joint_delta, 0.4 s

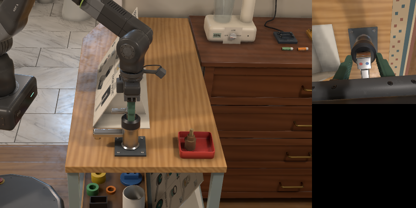R joints 12 43 75 1 62 -26, 588 -166 137, 0 0 -100, 23 -97 0, 50. Torso joints 481. Base. Camera 833 -1473 1031, -11 83 -54, 99 16 5

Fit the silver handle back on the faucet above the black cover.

R499490495499515502540 B500500500
